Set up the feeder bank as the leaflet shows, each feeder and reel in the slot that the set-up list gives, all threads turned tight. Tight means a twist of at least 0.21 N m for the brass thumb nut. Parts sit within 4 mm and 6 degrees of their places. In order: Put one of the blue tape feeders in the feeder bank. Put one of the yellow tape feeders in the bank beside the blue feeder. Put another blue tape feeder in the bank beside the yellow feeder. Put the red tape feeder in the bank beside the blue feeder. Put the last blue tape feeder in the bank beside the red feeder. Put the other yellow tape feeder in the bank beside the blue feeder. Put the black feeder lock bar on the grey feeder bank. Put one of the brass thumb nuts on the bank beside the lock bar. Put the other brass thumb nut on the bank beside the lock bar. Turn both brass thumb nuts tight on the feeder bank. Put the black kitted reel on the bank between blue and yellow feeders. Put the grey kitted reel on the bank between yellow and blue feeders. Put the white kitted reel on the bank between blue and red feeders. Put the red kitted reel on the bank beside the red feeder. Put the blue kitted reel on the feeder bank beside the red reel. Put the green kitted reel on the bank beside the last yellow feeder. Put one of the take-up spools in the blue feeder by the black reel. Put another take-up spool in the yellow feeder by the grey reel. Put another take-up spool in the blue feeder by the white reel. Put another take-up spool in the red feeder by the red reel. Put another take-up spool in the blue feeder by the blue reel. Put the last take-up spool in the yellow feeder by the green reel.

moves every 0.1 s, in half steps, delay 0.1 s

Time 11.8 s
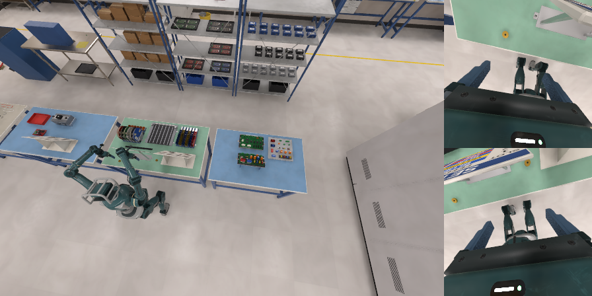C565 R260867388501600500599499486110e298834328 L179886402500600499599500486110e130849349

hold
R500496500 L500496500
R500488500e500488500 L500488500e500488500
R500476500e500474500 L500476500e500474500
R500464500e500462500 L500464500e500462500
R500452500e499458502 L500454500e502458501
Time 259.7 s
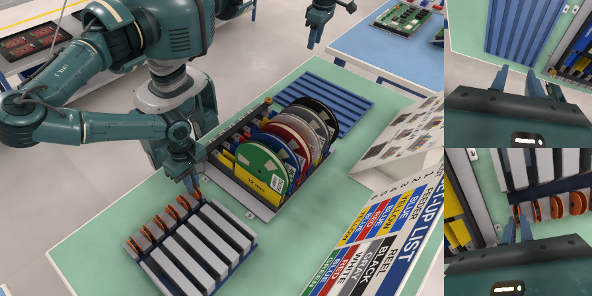C549 R483675367515598486432500427011e409595349 L580638487501600501440501420040e566598558

R533420540
R546422555500500500500e565454492
R554426562
R556426564
R554428564
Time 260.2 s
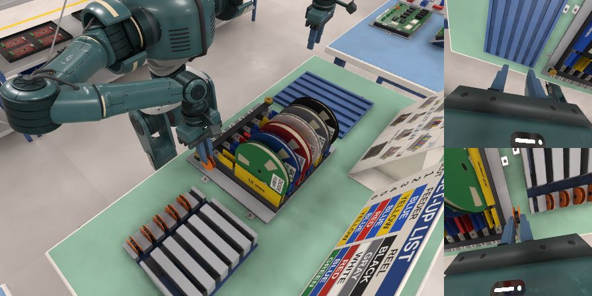C549 R494655380515598485432499427011e425584348 L580638487501600501440501420040e566598558

R554430566502500498500
R557444568e589452520
R563468575e602460527
R567494579e612476534
R569512581
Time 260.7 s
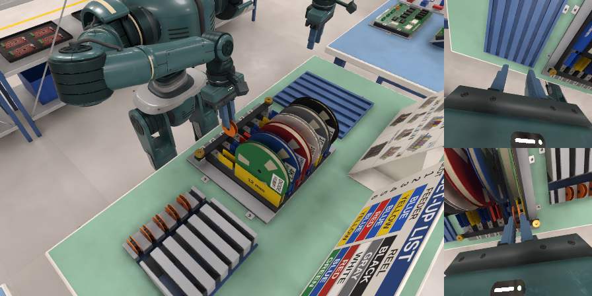C549 R509644399515598485432499427011e450574354 L580638487501600501440501420040e566598558

R569524581
R569530581
R569534581
R569534581
R569534581e585520568
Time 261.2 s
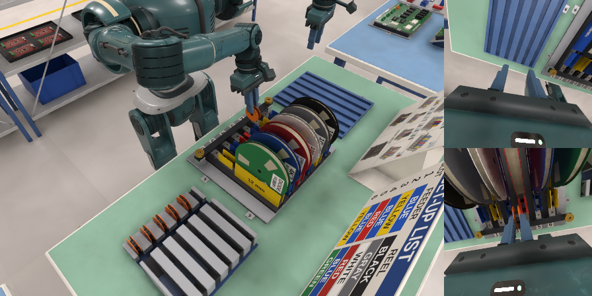C549 R527651420515598485432499427011e478577368 L580638487501600501440501420040e566598558

R569532581e577522572
R567532579e569526573
R563532575e559526572
R552528558
R534526536
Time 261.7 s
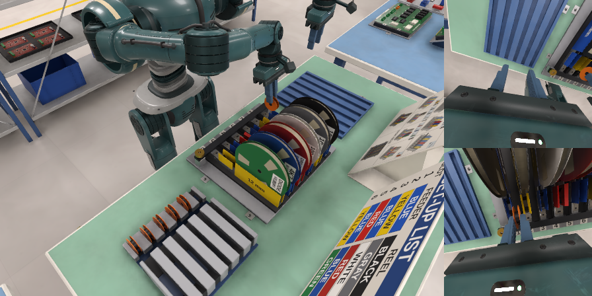C549 R543659440515598485432499427011e496584387 L580638487501600501440501420040e566598558

R515518515
R506510502
hold
hold
hold
hold
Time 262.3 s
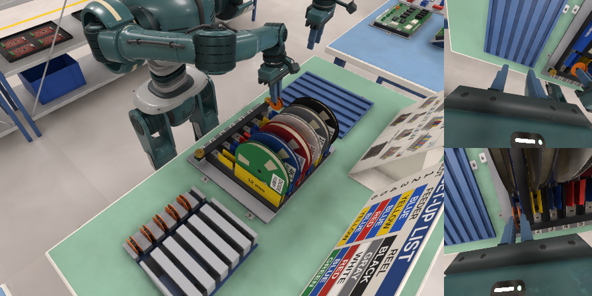C549 R546662442515598485432500427011e497585390 L580638487501600501440501420040e566598558

R507508490
R515520483
R515526483502498502500
R509528489
R504532494500500500500
R502536498
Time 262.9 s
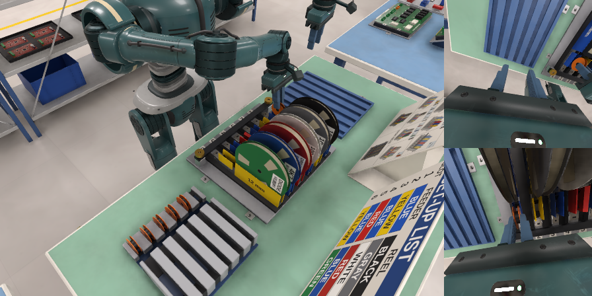C549 R548667439515598486433500426011e498590389 L580638487501600501440501420040e566598558

R500534500
R498526502
R500514500
hold
R500504498
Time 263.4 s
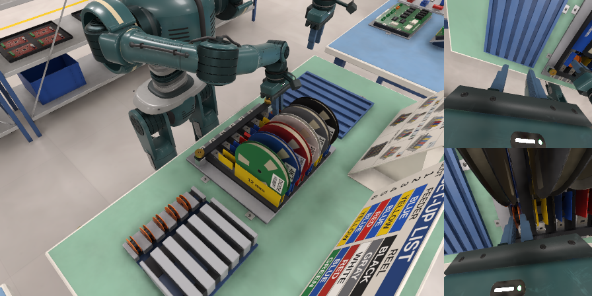C549 R548673439515598486432500426011e498593390 L580638487501600501440501420040e566598558

hold
R500500500
hold
hold
hold
R502500500500500500510
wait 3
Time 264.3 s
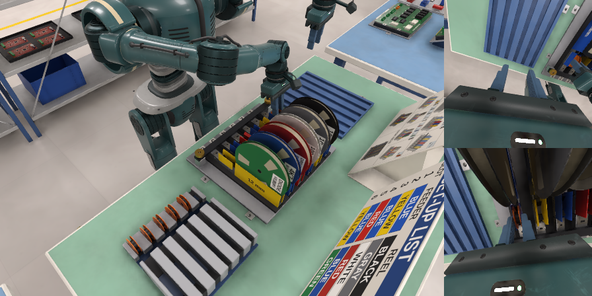C549 R549673439515598486432500426021e499593390 L580638487501600501440501420040e566598558

hold
R496482496
R491460489500500500503
R476454474
R459462457
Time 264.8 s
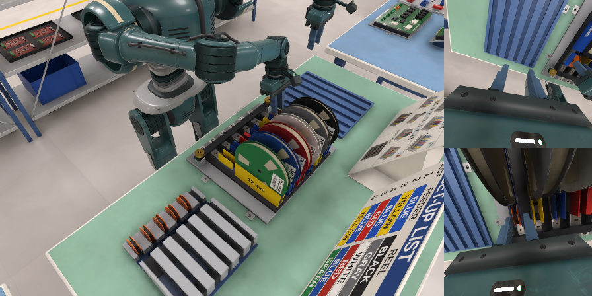C549 R546667436515598486432500426024e496588386 L580638487501600501440501420040e566598558

R442480436
R431496421
R424508415
R422510414
R422510416
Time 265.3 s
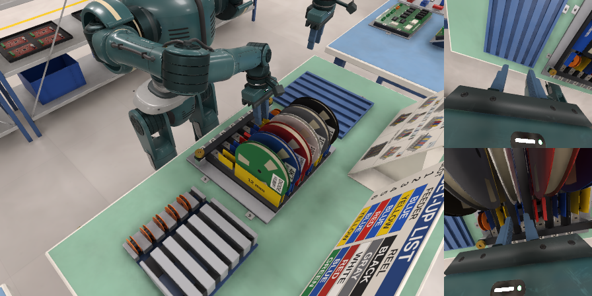C549 R529665417515598486432500426024e480584367 L580638487501600501440501420040e566598558

R424510416e412488438
R424510415
R422510414
R422510414
R422510414
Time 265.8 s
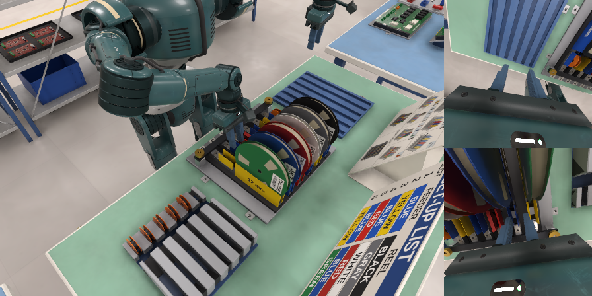C549 R508668395515598486432500426024e453583352 L580638487501600501440501420040e566598558

R422510414e376502471
R422510414e369514481
R422508414e356540490
R422510414498500502500e354556502
R424510416e361550516
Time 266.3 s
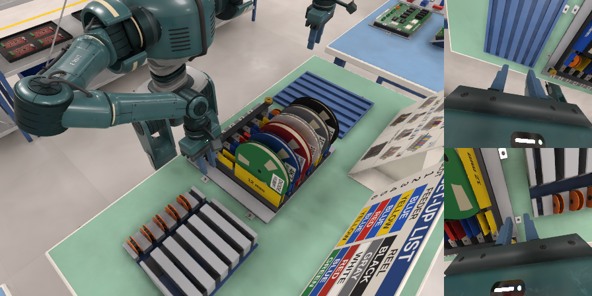C549 R488670373516598487433501426024e417590348 L580638487501600501440501420040e566598558

R425510421e378542530
R442506436
R459506455
R480502477
hold
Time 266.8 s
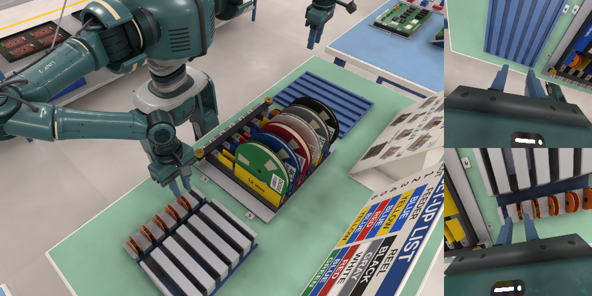C549 R475672358516598486433500426024e395597354 L580638487501600501440501420040e566598558

hold
hold
hold
R502518500498502500500
R502534500
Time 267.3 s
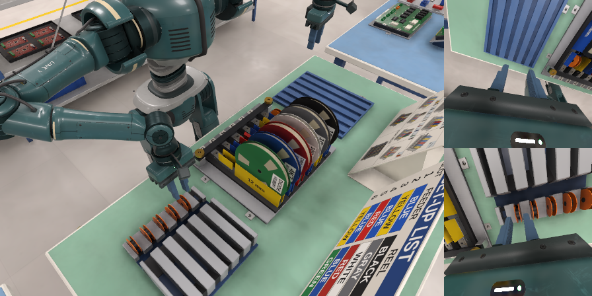C549 R475673358515598485432500426024e396597354 L580638487501600501440501420040e566598558

R502540502
R500534500
R500526500
R500516500
R500508500
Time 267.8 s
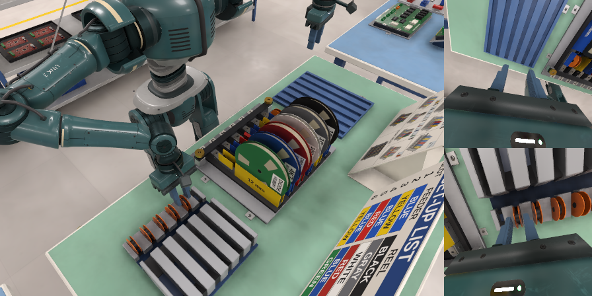C549 R476681358515598485432500427024e399599353 L580638487501600501440501420040e566598558

hold
hold
R500500500500502500476
hold
R500500500500500500500
hold
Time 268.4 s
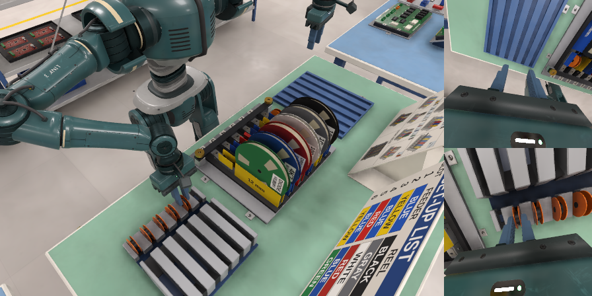C549 R476681358515598485431500427012e399599353 L580638487501600501440501420040e566598558

R500496500
R500476502
R504452506
R518432523
R535426541
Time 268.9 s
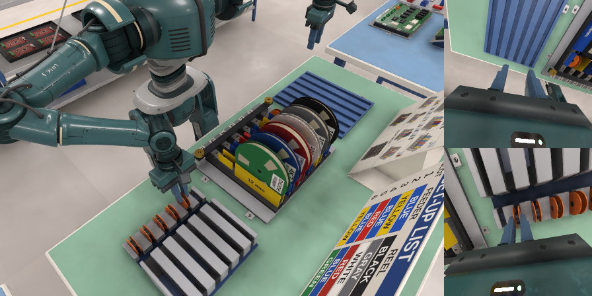C549 R476675359515598485432500427011e398597353 L580638487501600501440501420040e566598558

R552428558
R561434570
R565436577
R565438577e605450487
R565440575502500498500
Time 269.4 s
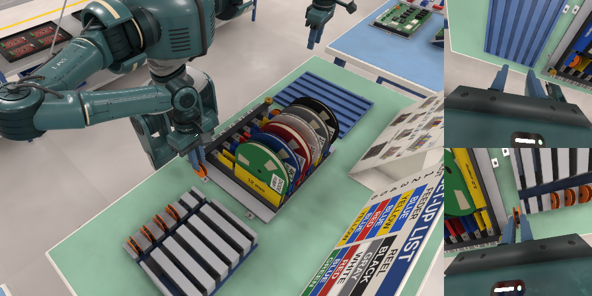C549 R488658374515598485432499427011e414590349 L580638487501600501440501420040e566598558

R565442577
R565458579
R567476579
R569500581e618480530
R570518585e620490538
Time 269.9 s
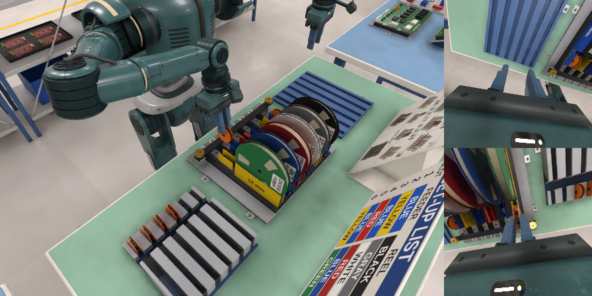C549 R507646396515598485431499427011e450578352 L580638487501600501440501420040e566598558

R570530585e619502548
R570534585
R570536585
R570536583502498498500
R571534581
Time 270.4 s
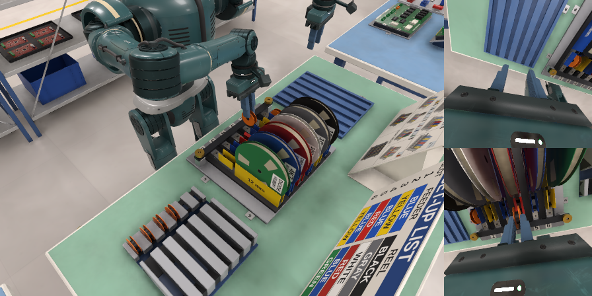C549 R525654418514598485431499427011e479582367 L580638487501600501440501420040e566598558

R563532575
R546528553
R526524528
R511514509
R504506500500500500500
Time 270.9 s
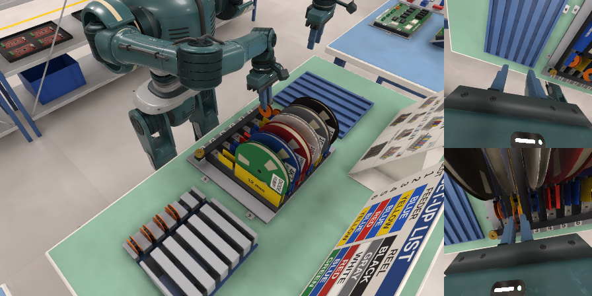C549 R537661433515598485432500427011e491587378 L580638487501600501440501420040e566598558

hold
hold
hold
R507510490
R515520483
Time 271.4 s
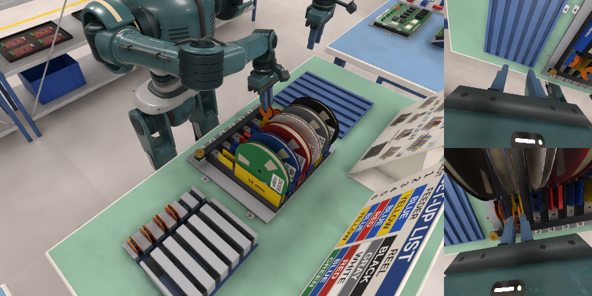C549 R538662432515598485432499427011e491588378 L580638487501600501440501420040e566598558

R515526481
R511526487
R504532494
R500536498
R500534500
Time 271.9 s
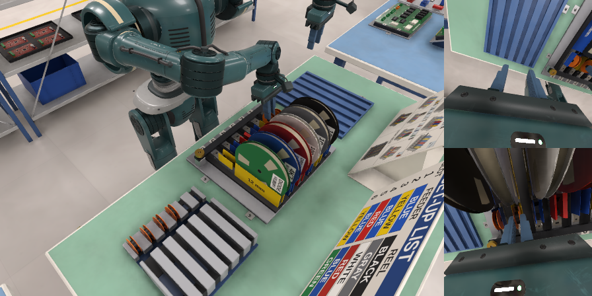C549 R540670429515598485432500427011e491592378 L580638487501600501440501420040e566598558

R500526500
hold
hold
R500506498
hold
R500500500
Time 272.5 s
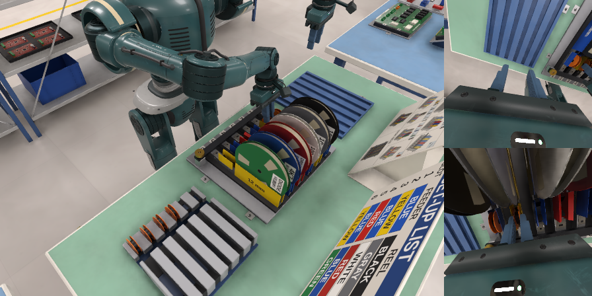C549 R540673429515598485432500427011e492594378 L580638487501600501440501420040e566598558

hold
hold
hold
R500500500500500500510
hold
hold
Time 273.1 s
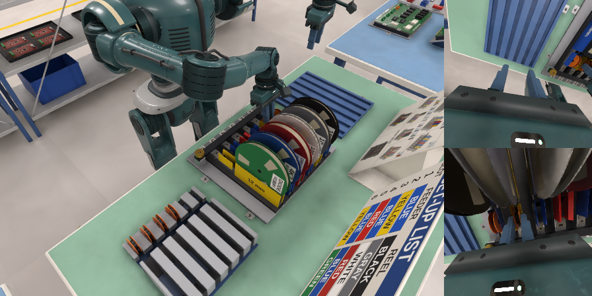C549 R540673429515598485432500427021e492594378 L580638487501600501440501420040e566598558

hold
R500498500
R498482496
R493464489500500500503
R478456474
R461462457
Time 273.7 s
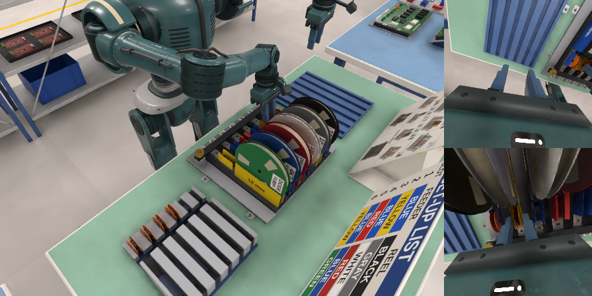C549 R539668428515598485432500427024e489590375 L580638487501600501440501420040e566598558

R444480438
R431498423
R424508416
R424510416
R424510416
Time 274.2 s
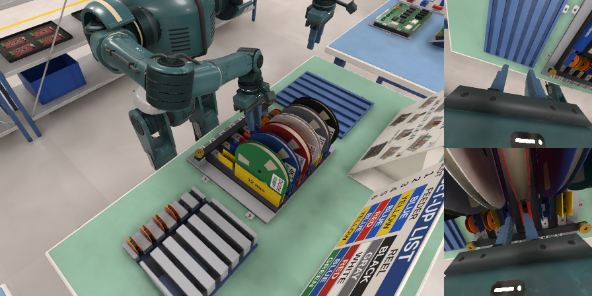C549 R523665410515598486432500427024e469587359 L580638486501600501440501420040e566598558

R424510416
R424510416e391496458
R424510416e386496468
R424510416
R422510416
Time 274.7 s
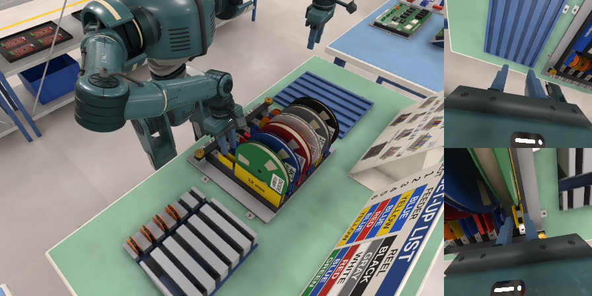C549 R503668388515598486432500427024e439587348 L580638487501600501440501420040e566598558

R424508416
R424510416498500502500
R424510416
R422510416
R423508418
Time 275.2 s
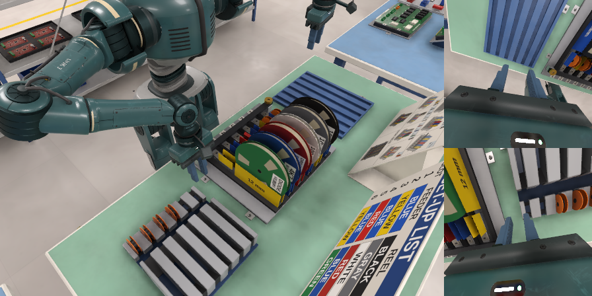C549 R483670367515598486432500427024e404593351 L580638487501600501440501420040e566598558

R427508423e395536543
R442508438e425532535
R461506457
R481502479
R493500491
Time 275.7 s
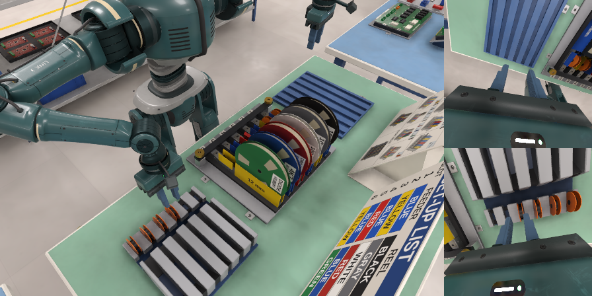C549 R469672351516598486432500427024e387599359 L580638487501600501440501420040e566598558

hold
hold
hold
R502516502
R504532502498500500500
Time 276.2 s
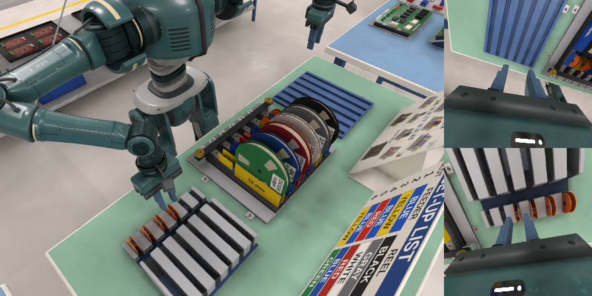C549 R468673351515598486432500427024e387599359 L580638487501600501440501420040e566598558

R502540502
R502536500
R500526500
R500516500
hold
